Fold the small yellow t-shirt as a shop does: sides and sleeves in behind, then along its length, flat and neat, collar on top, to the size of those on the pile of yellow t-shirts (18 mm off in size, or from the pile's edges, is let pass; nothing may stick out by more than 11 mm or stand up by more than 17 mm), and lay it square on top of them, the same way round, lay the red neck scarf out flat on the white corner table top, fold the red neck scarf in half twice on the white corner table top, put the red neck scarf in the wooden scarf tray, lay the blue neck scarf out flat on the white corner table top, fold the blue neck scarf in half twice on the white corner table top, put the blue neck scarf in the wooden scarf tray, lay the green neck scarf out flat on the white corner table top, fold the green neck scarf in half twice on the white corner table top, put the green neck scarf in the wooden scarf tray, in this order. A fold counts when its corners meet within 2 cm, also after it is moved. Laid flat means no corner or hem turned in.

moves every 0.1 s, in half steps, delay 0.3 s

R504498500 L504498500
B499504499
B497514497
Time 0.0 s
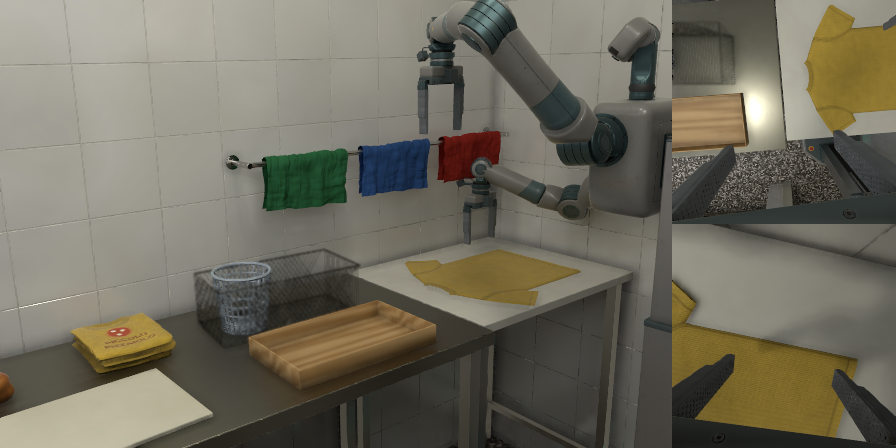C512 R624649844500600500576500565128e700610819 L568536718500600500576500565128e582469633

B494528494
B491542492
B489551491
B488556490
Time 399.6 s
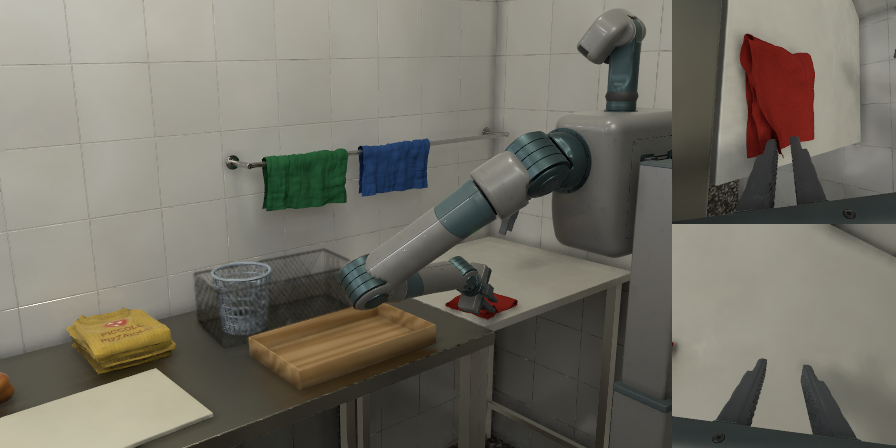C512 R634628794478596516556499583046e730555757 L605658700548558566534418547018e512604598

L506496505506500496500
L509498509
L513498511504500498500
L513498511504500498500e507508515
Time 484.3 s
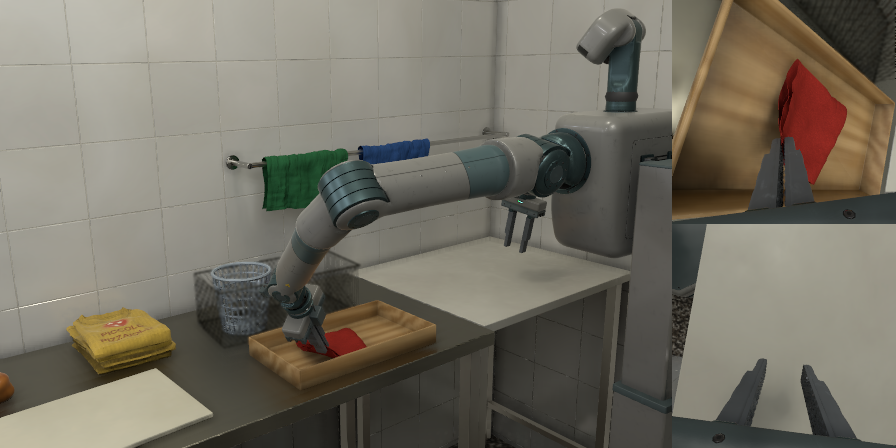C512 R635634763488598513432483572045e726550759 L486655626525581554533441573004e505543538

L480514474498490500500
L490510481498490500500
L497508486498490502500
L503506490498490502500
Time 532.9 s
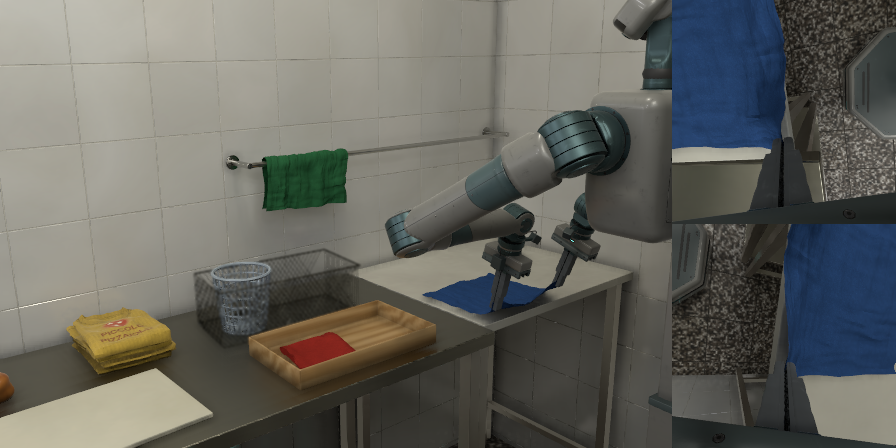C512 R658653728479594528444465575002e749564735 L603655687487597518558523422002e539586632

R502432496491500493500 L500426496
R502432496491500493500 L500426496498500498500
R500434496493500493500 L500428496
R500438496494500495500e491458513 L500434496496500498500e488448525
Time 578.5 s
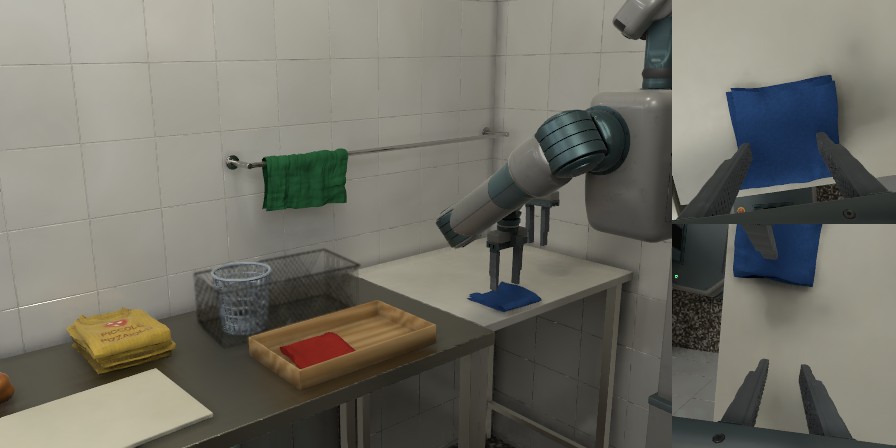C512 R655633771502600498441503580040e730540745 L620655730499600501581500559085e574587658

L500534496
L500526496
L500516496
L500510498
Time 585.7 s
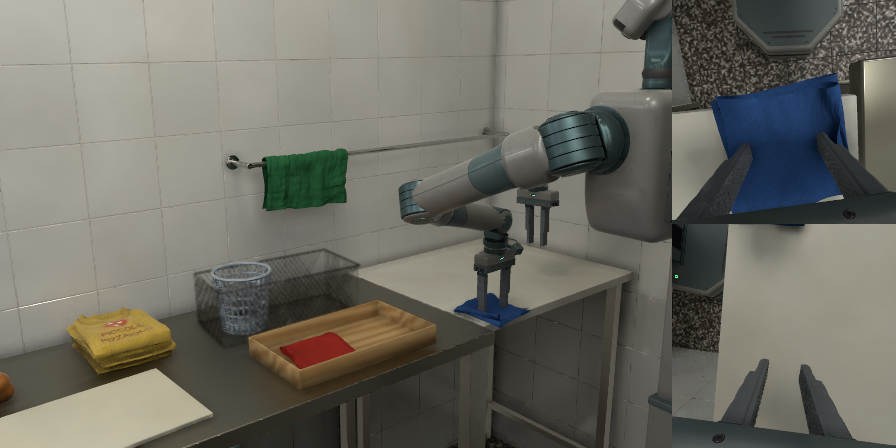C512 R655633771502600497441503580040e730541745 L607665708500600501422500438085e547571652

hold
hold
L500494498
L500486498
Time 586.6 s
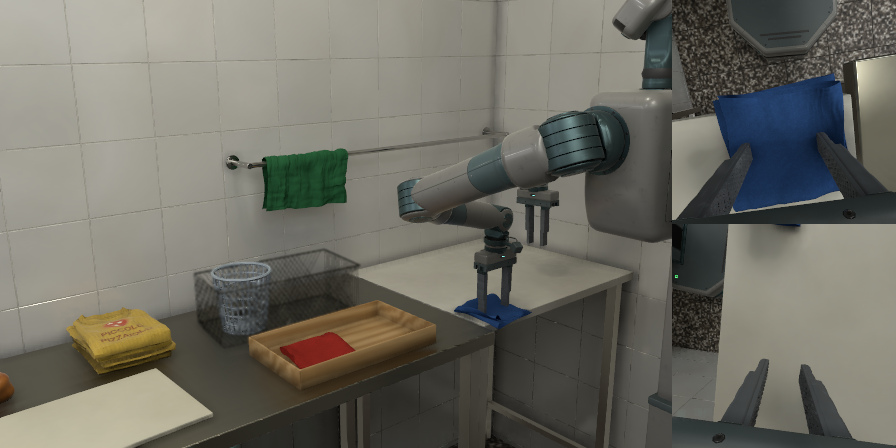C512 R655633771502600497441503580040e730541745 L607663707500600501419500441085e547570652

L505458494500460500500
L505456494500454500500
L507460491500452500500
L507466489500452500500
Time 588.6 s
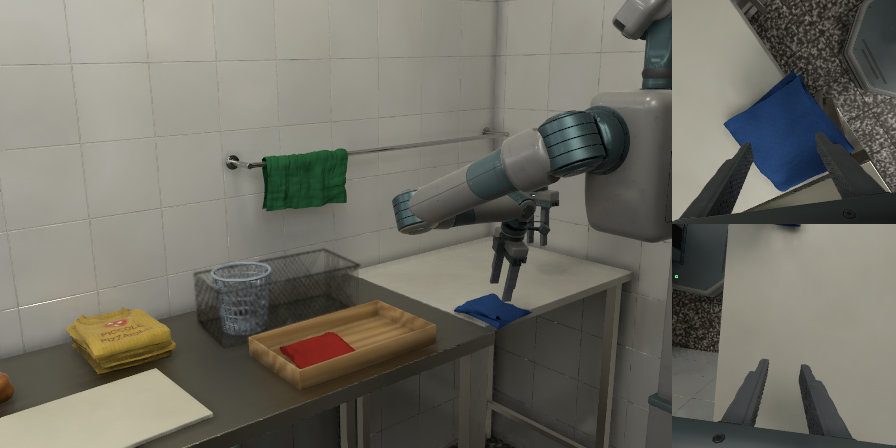C512 R655633771502600497441503580040e730541745 L610649704489597524519525405082e544576646

L507498483520456502500
L508500481523462506500
L514502477525470508500
L520506470525482512500
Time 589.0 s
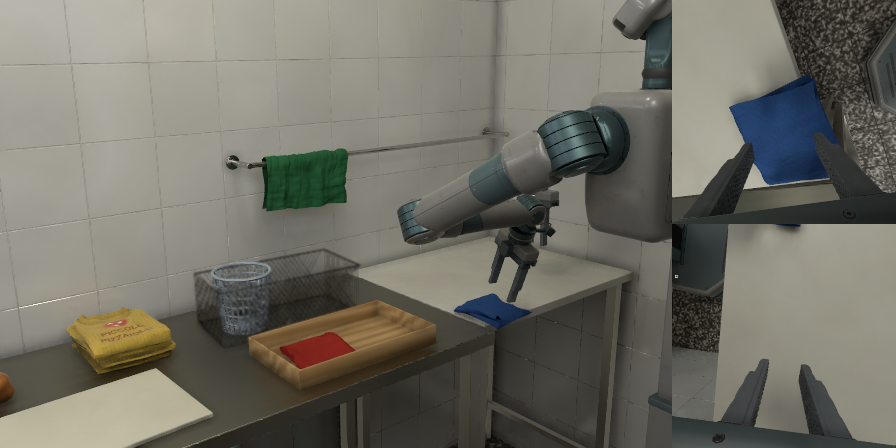C512 R655633771502600497441503580040e730541745 L611649703482594530541535416079e547581644

L523512464525492514500
L525520462523498516500
L523528464523500516500
L518536472521500516500
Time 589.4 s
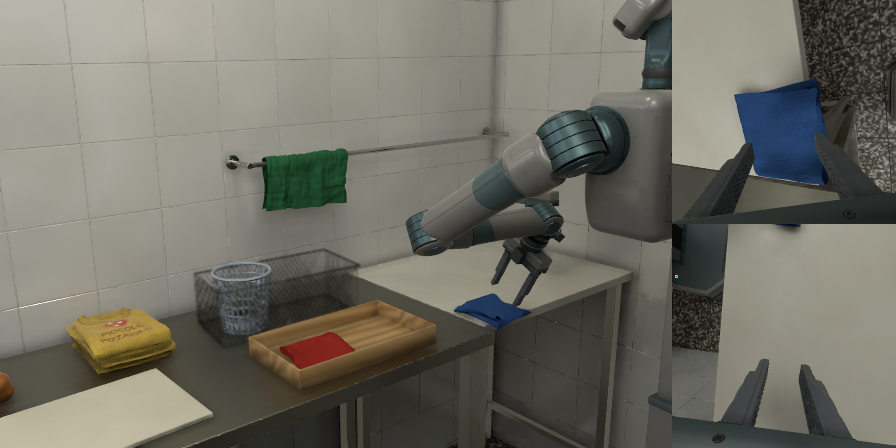C512 R655633771502600497441503580040e730541745 L613649700473589537552546428079e552588643

L512542481519500514500e532530495
L507540489513500511500
L501536494509500507505
L496538500506500505500
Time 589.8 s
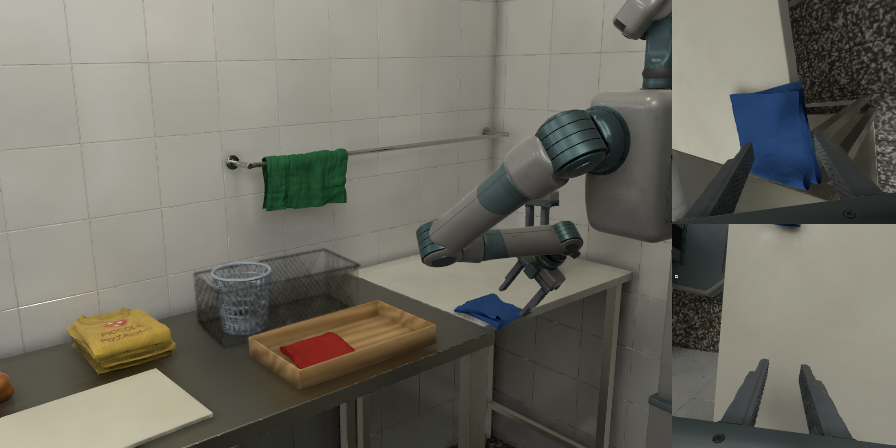C512 R655633771502600498441503580040e730541745 L617654695465581548548559435079e558595642

L494542504506500503504
L487544513
L480538524
L475526532
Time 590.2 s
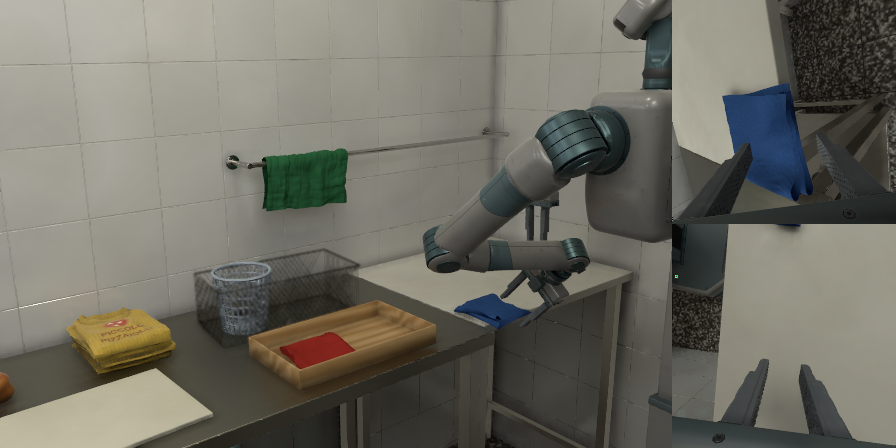C512 R655633771502600497441503580040e730541745 L617661694461575553544566439089e561598641

L471514535
L474504530
L480498522e489482509
L489494511
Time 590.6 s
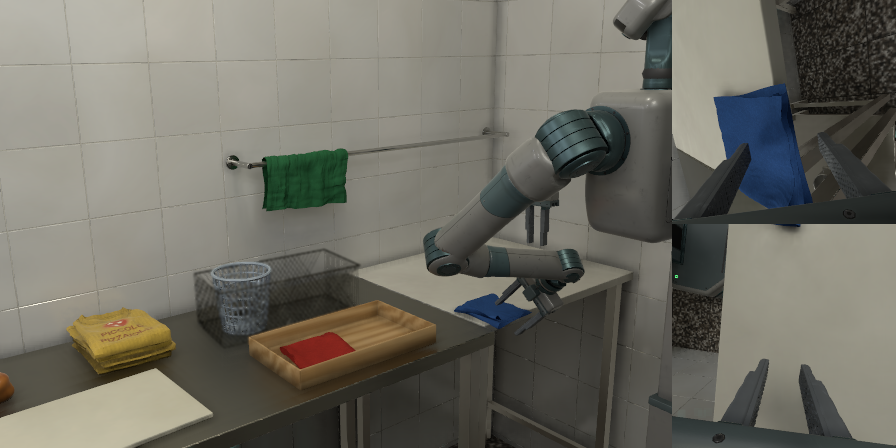C512 R655633771502600498441503580040e730541745 L614667698460574554544567440089e562600640

L494490504500500500488
L500484496
L503476492500500500475
L507472487
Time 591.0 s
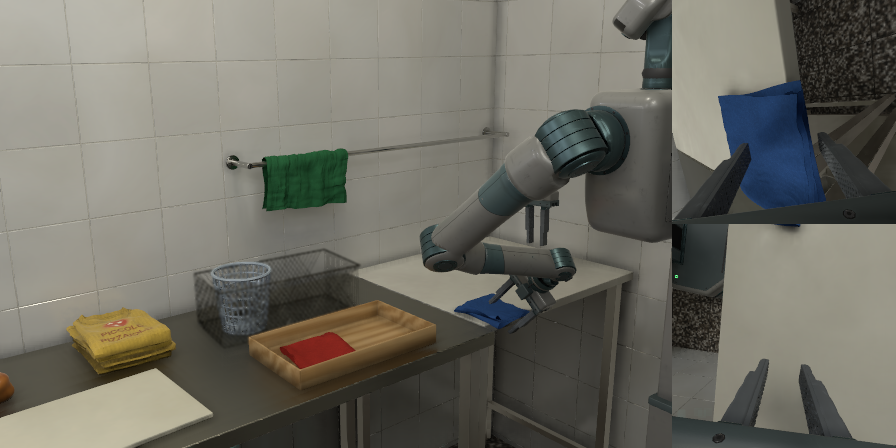C512 R655633771502600498441503580040e730541745 L611667702460574554544567440089e560597641

L505468490502500500487
L509476485
L505478490500500500489
L507488487
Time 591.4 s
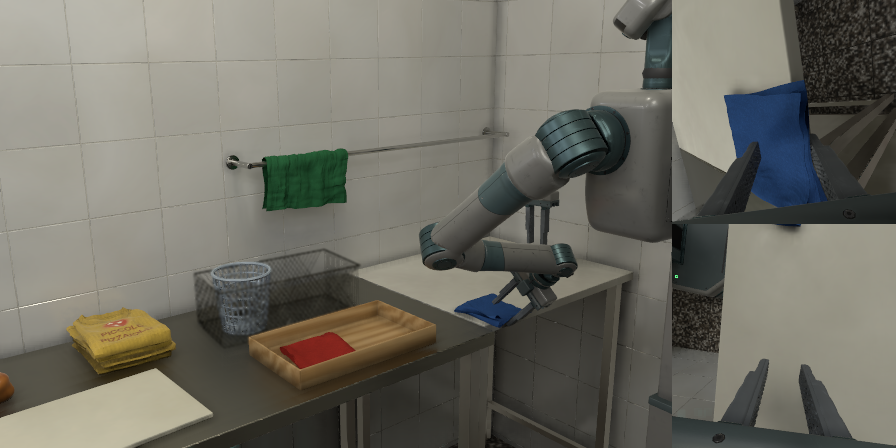C512 R655633771502600498441503580040e730541745 L612664701461575554544567440053e559596641

L505494490
L505498490
hold
hold
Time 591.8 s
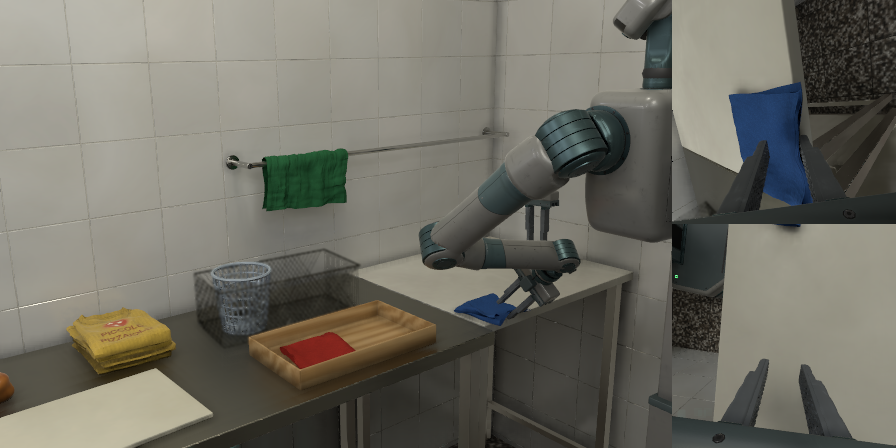C512 R655633771502600498441503580040e730540745 L613661699461574554544567440040e559596641

hold
hold
L501502494500500500491
L503504492500500500483
L505506490
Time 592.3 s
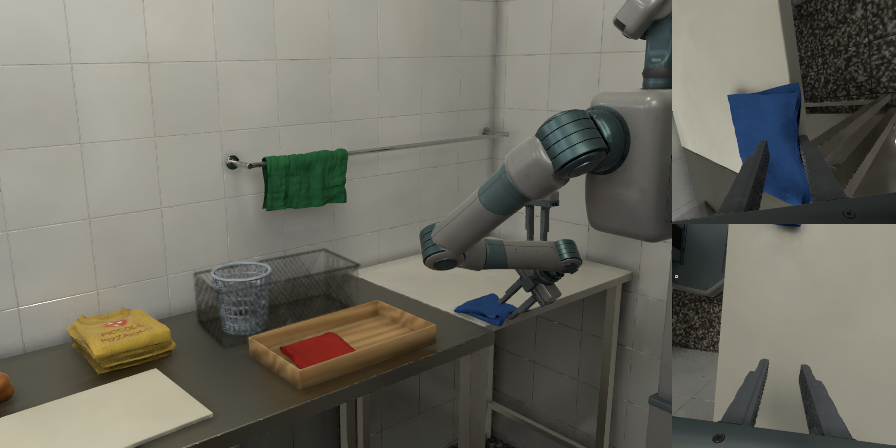C512 R655633771502600498441503580040e730541745 L614661699461574554544567440040e560596641

L505506490502500500491
L505506490
L505506490500500500486
L505506490
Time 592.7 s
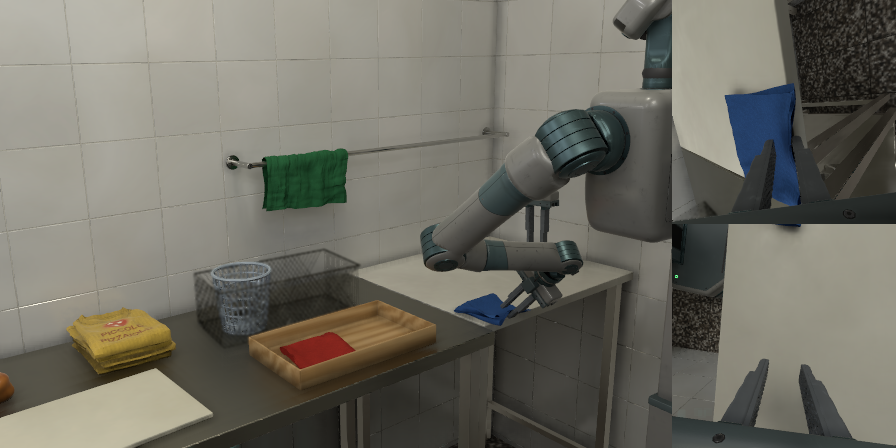C512 R655633771502600498441503580040e730541745 L614662698461574554544567440014e560597641

L505508490500500500500
hold
hold
hold
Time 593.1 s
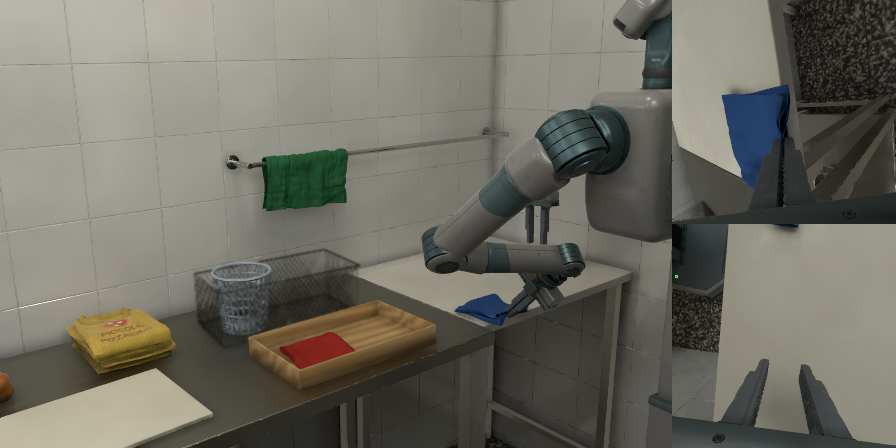C512 R655633771502600498441503580040e730541745 L615663697460574554544567440004e561598640

hold
L500496496
L500488498496500498500
L498476500494500497500
L496464502494500497500e485476515
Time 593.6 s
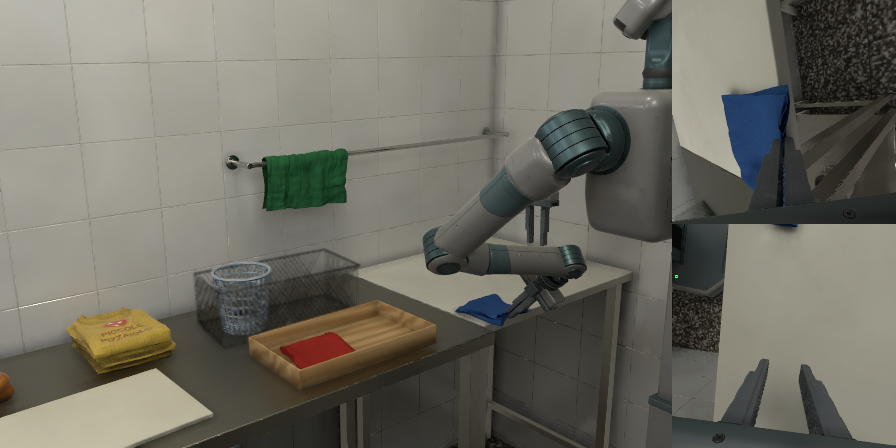C512 R655633771502600498441503580040e730541745 L616663696460574555544568441004e561599640

L494450504494500495500e481468518
L491442507492500495500
L489434511491500493500
L485430513491500493500
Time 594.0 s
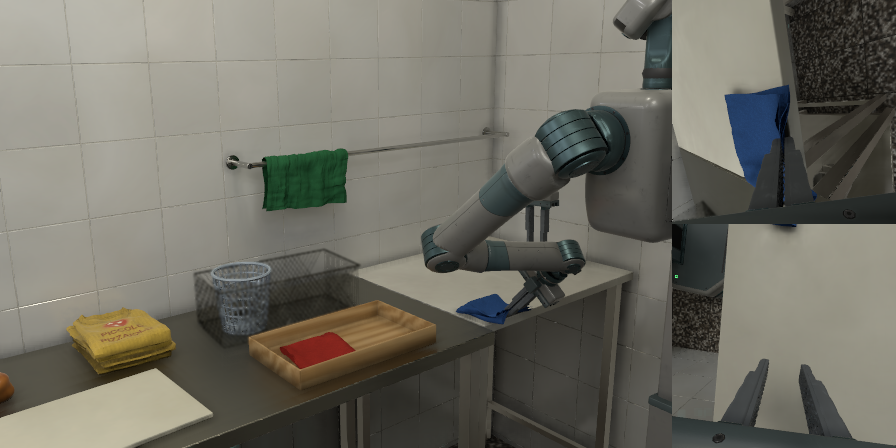C512 R655633771502600497441503580040e730541745 L616661696461576553545565439004e560597641

L481426516491500493500
L479426516491500493500
L475426516491500493500
L473428516492500495500
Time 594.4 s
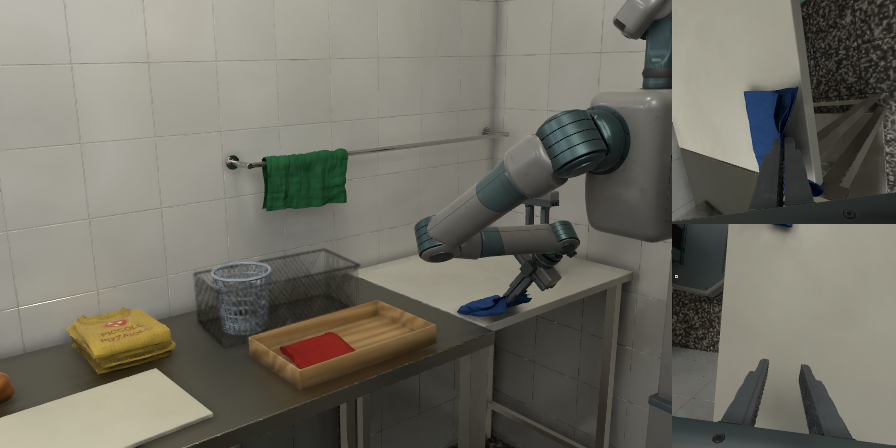C512 R655633771502600498441503580040e730540745 L614653698464579550546562436004e556592644

L469430517489500493500e467448513
L467432517489500493500e465446511
L461432513e458438507
L454436506e453422508
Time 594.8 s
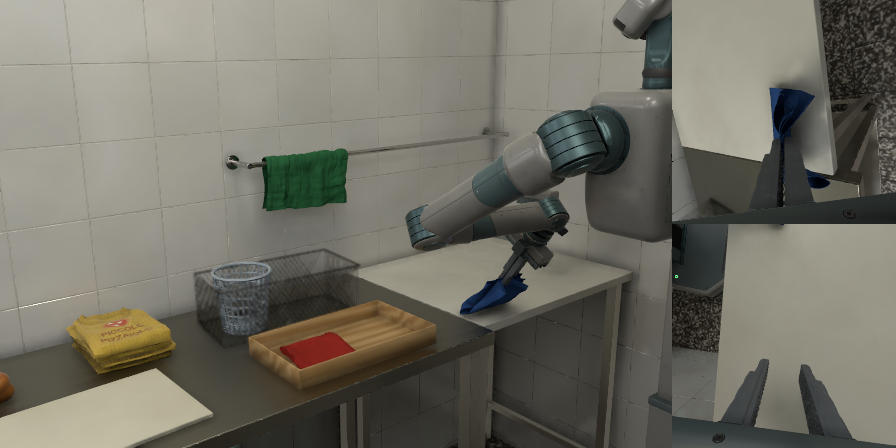C512 R655633771502600497441503580040e730540745 L610640701467583545549556433004e551585645

L448440496500500500500e448424498
L441446489502500502500
L436452481
L434456477502498502500
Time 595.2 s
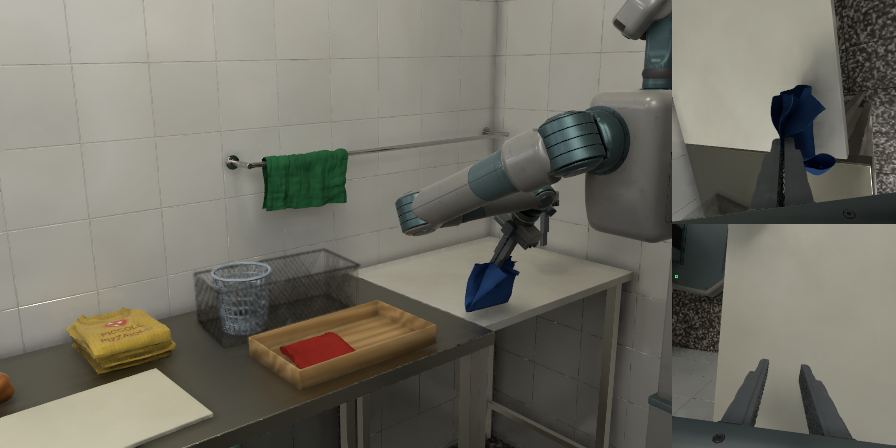C512 R655633771502600497441503580040e730541745 L604629704470586541551551430004e545575647

L432460474502498502500
L431464472502500504500
L429468470502500504500
L431470468
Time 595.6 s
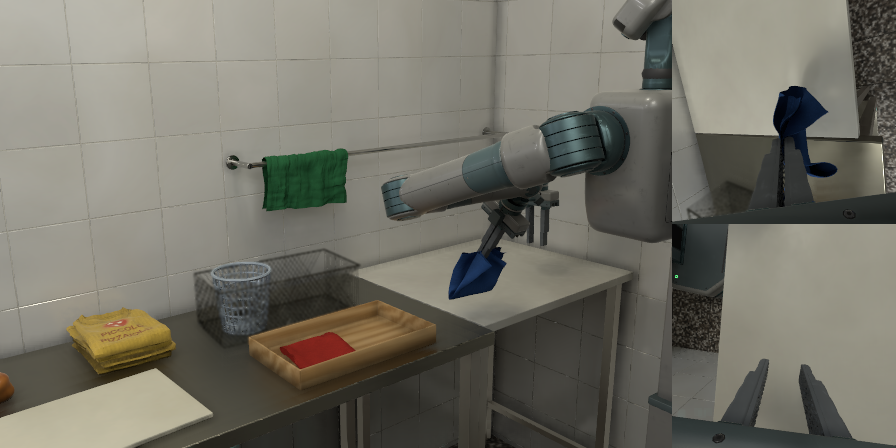C512 R655633771502600498441503580040e730541745 L595621702469585542550552431004e536566644

L429474466504500502500
L429478466
L427482466504500502500e448472426
L427486466e449470424
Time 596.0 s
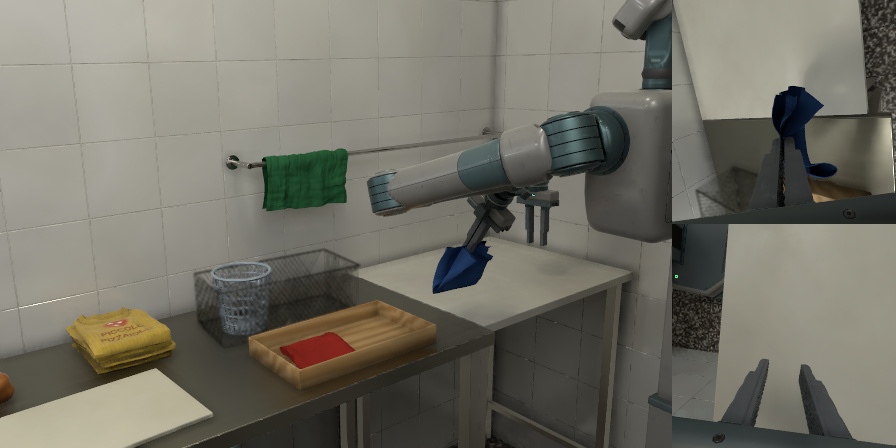C512 R655633771502600497441503580040e730541745 L584616698468584543550554432004e528562635

L425490466502500504500
L425494466504500504500
L427496466504500504500
L427498466506500503500
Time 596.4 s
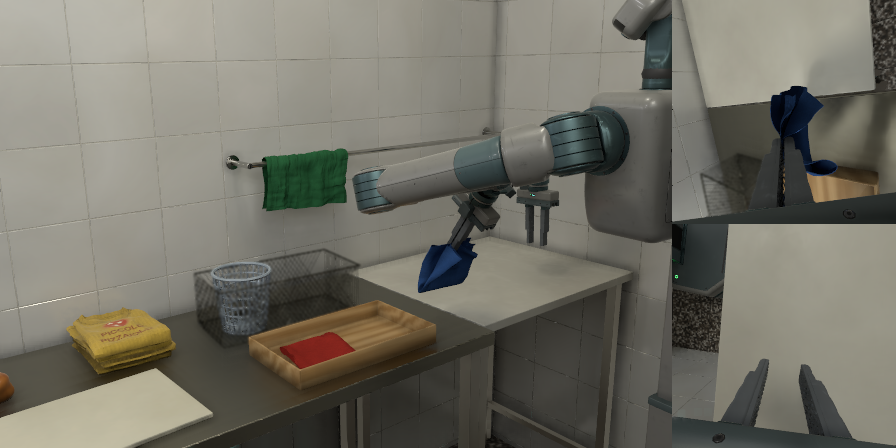C512 R655633771502600497441503580040e730541745 L572613693468583545549555433004e519557624

L427498466506500503500
L427498464506498505500e472496408
L427498464e474496406
L427498464504500506500e480492409
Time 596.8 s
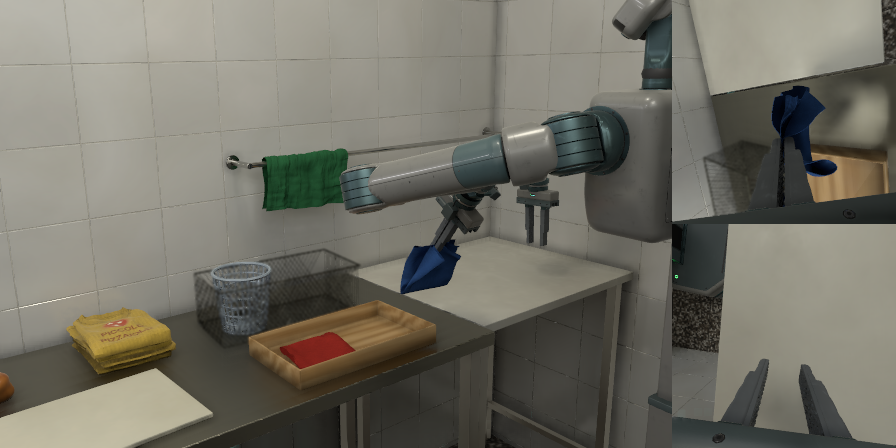C512 R655633771502600497441503580040e730541745 L560612688466582547548558434004e512555610

L427498464506500505500e480486405
L429498464
L429500462506500503500
L429500462506500503500
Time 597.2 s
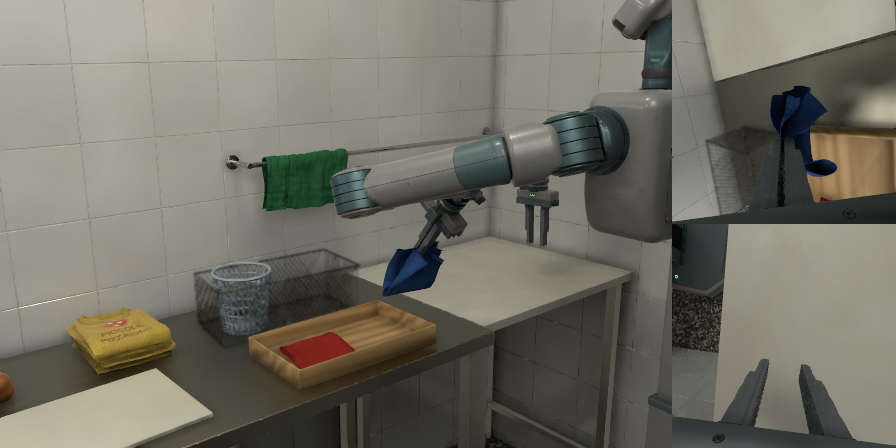C512 R655633771502600498441503580040e730541745 L550612683464580549547560436004e508554595

L431506462506500505500
L433514463506500505500
L441520467
L447524470504500504500
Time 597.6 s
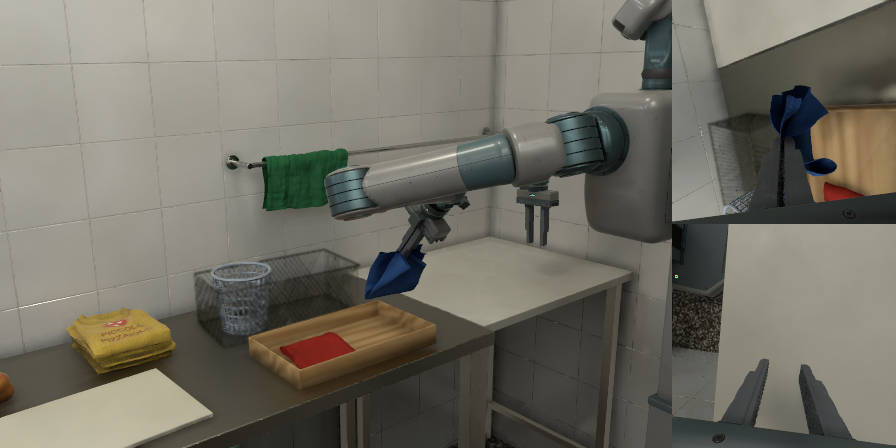C512 R655633771502600498441503580040e730541745 L538612678463577551546563438004e506551579

L456522476504500504500
L464520479
L474516482
L481512488502500502500
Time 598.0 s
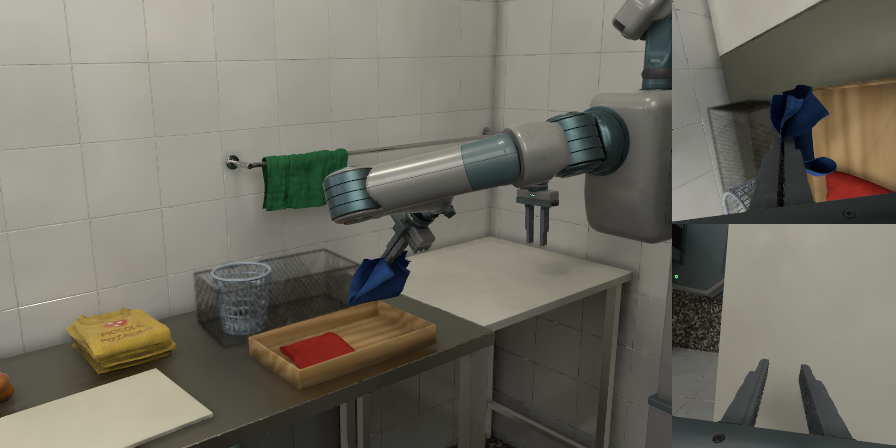C512 R654633771502600498441503580040e730541745 L526615672461575554544567440004e506549567

L489506491
hold
hold
hold
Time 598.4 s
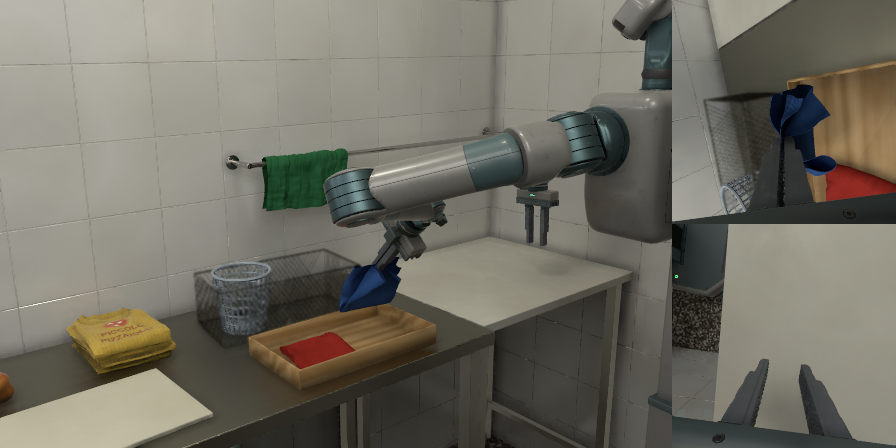C512 R654633771502600498441503580040e730541745 L521619669460573555543568441004e506549561

hold
hold
hold
L504498500
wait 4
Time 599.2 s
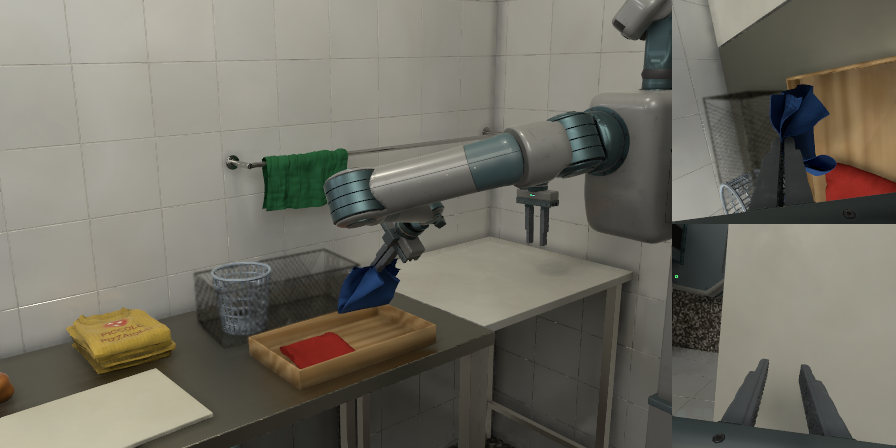C512 R654633771502600498441503580040e730541745 L520619669459573555543568441004e506549560

L500502502
L497508506
L491516511500500498500
L487522515498500498500
L485526515
L487530515498500498500e498504522
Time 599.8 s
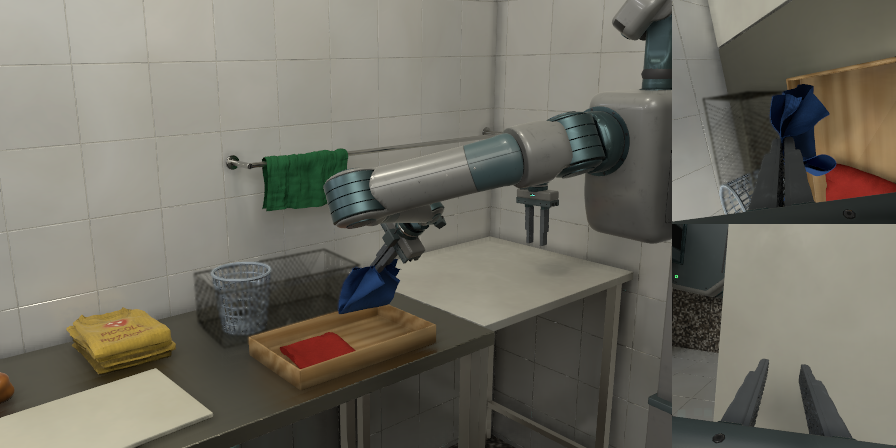C512 R654633771502600498441503580040e730541745 L520619669459573555543568441004e506550560

L491534511498500498500e500508522
L493534509498500498500
L496536504498500498500
L498538500
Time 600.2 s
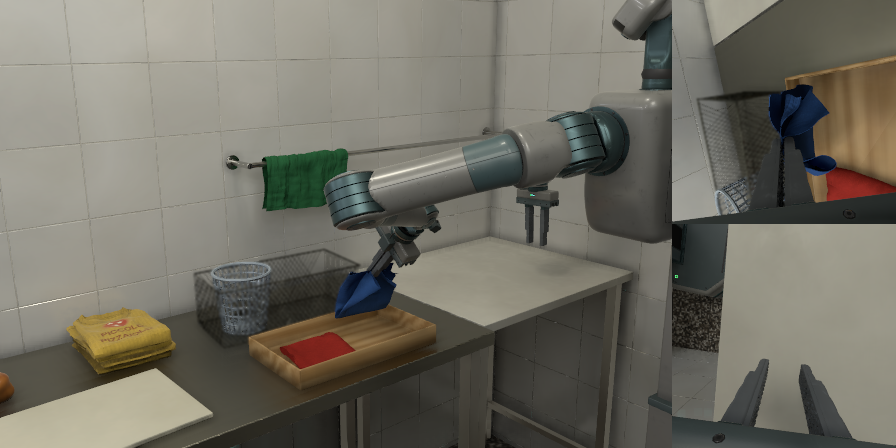C512 R654633771502600498441503580040e730541745 L517624672460574554544567440004e506551563

L502538500
L504538498
L505536494
L511532487
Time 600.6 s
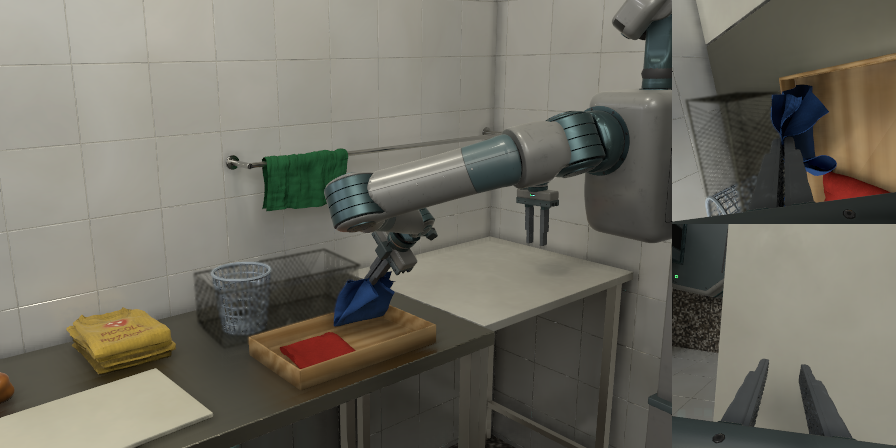C512 R654633771502600498441503580040e730541745 L516630673461575553545566439004e506553565

L516526479
L520520474
L522520470
L522520470
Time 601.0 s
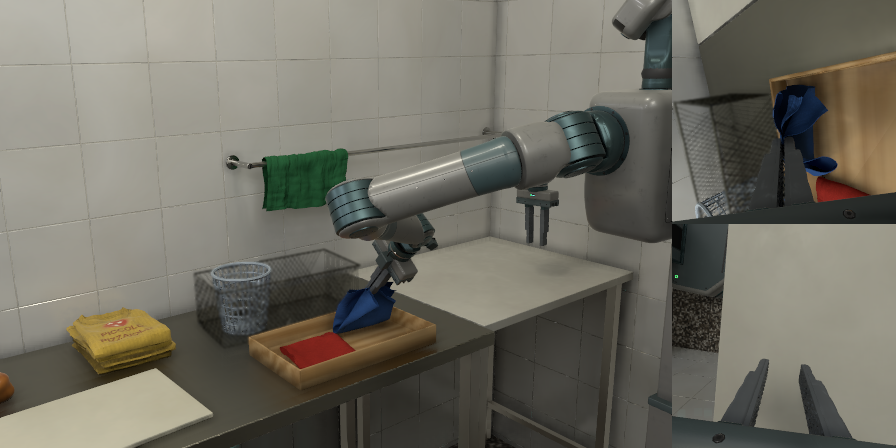C512 R654633771502600498441503580040e730541745 L517636673461575553545566439004e507556565

L520522472
L520524474
L520526474
L520528474
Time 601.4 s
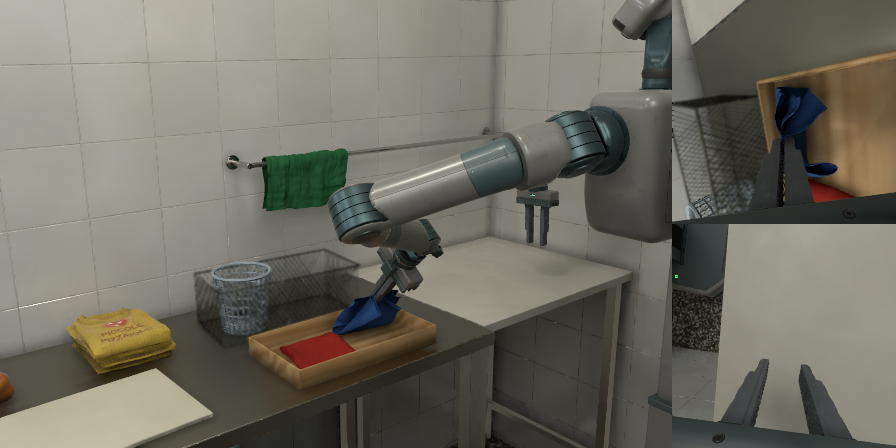C512 R654633771502600498441503580040e730541745 L520640668461575553545566439004e508558563

L518528474
L518528476
L516526479
L516524481
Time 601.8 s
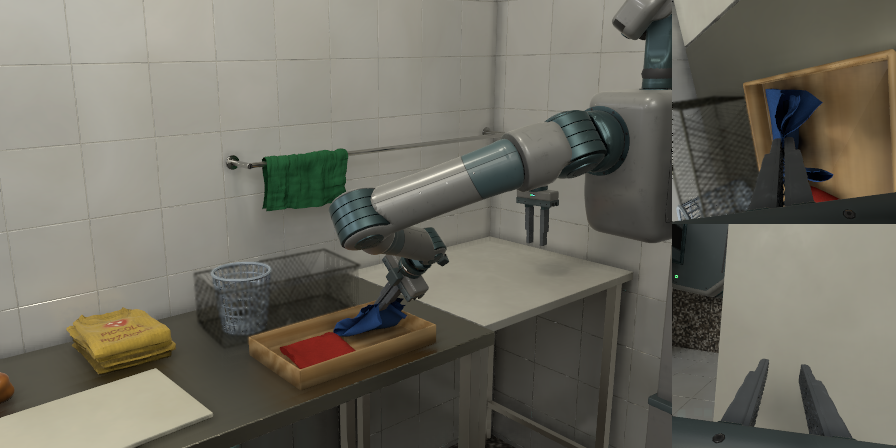C512 R654633771502600498441503580040e730541745 L522644665461575553545566439004e509560561

L513520485
L509516489
hold
L504504496
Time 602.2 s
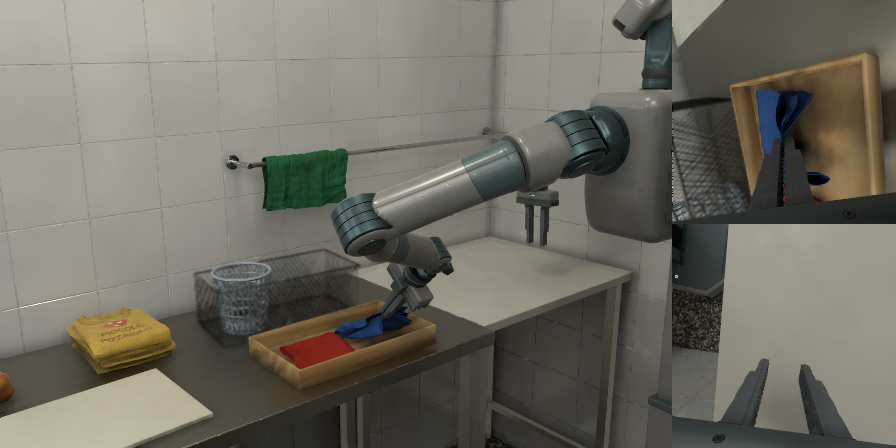C512 R654633771502600498441503580040e730541745 L525649661461575553545566439004e510563560

hold
hold
L503506494e499498508
L507516489498500498500e499500508
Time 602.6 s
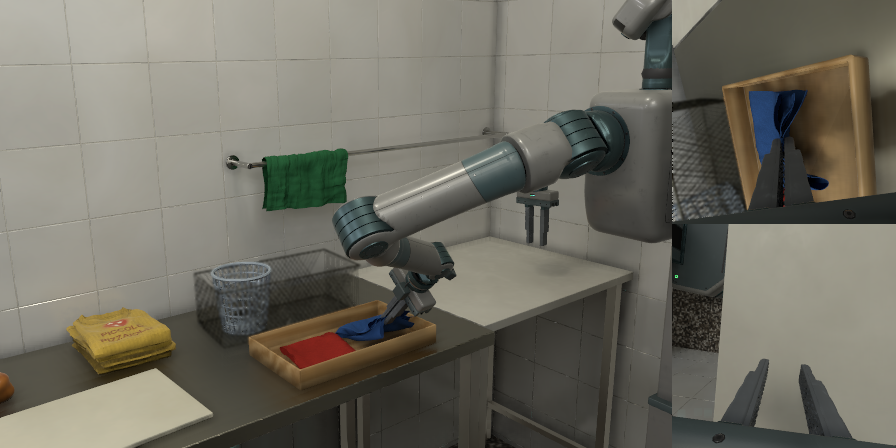C512 R654633771502600498441503580040e730541745 L526651660461575553545566439004e510564560

L509524487
L511530487
L511530487498500498500
L509528487
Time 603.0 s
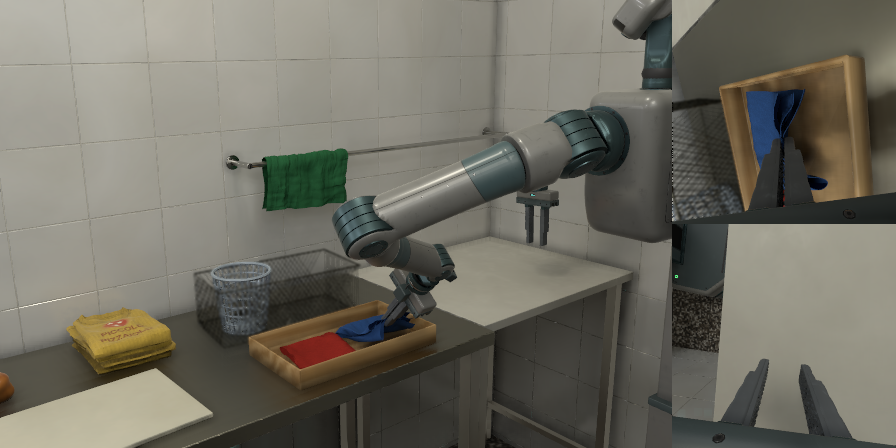C512 R654633771502600498441503580040e730541745 L527653659461576553545565439004e510564560

L507522489
L507516491
L506510496
hold
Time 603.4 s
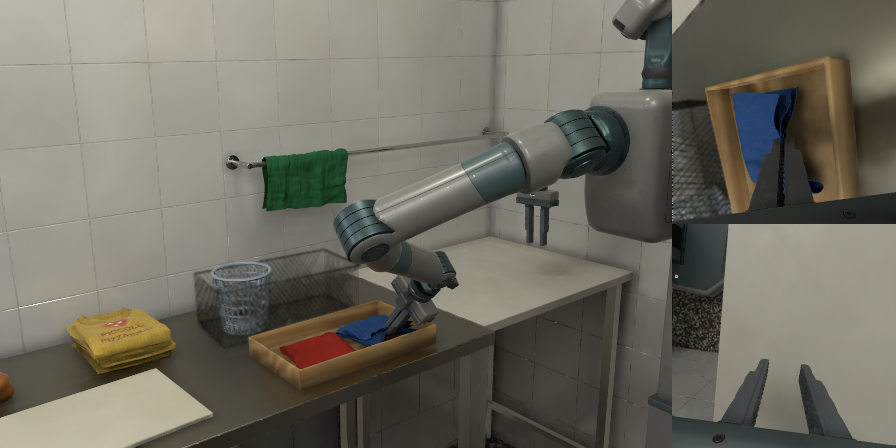C512 R654633771502600498441503580040e730541745 L528658657462577552545564438004e511566560

hold
hold
hold
L498494500500500502511
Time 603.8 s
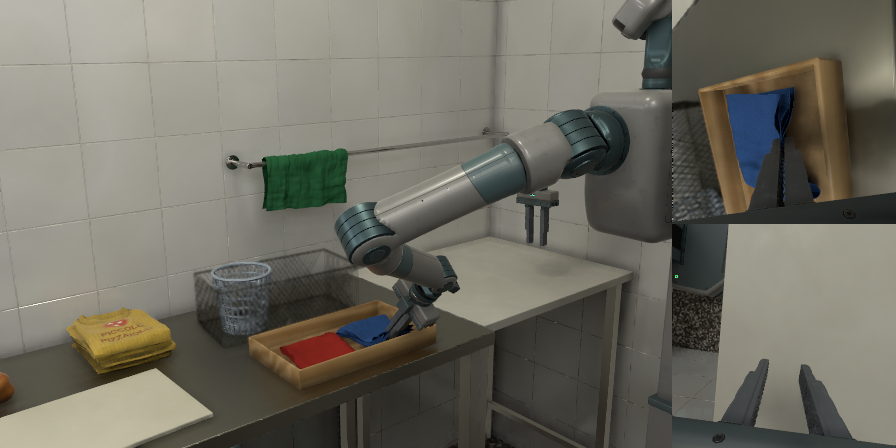C512 R654633771502600498441503580040e730541745 L529660657462577552545564438004e511567560

L496492504500500502521
L495488506
L495488508500500500507
L497488506498500496500
L500488502494500495504
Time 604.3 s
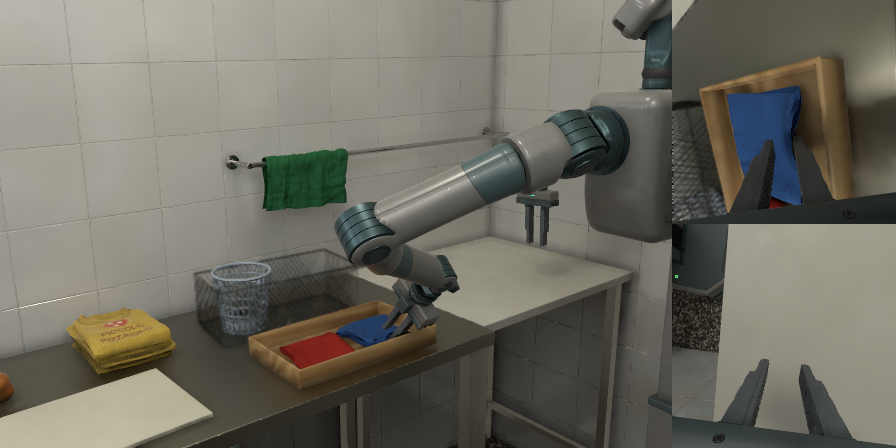C512 R654633771502600498441503580040e730541745 L528659657462576552545565438025e511567560

L502488498489500493500
L505488494487500491500
L507486489485500489500
L513482485485500489504
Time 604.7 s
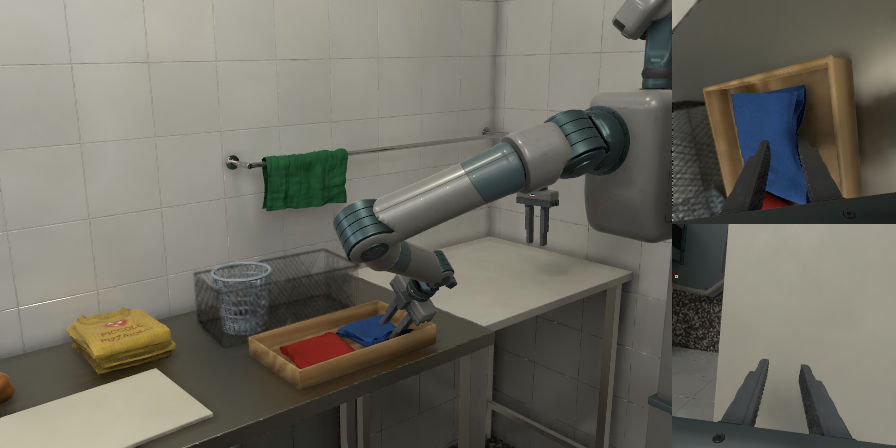C512 R654633771502600498441503580040e730541745 L528658658463578551546563437036e511566561

L514478481487500491500
L516474479489500491500
L514466479489500493500
L513458483489500493500
